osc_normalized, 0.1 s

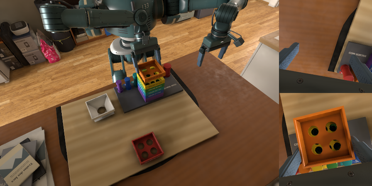R 373 12 194, 41 8 -91, 18 -98 0, 99. L 404 300 196, 1 0 -100, 20 -98 0, 109. Base. Camera 913 -120 683, -63 9 -77, 21 98 -5

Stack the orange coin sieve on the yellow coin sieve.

[-0.005, 0.006, -0.006, 0.000, 0.000, 0.000, -0.63, 0.000, 0.000, 0.000, 0.000, 0.000, 0.000, -0.99, 0.000, 0.000, 0.000]
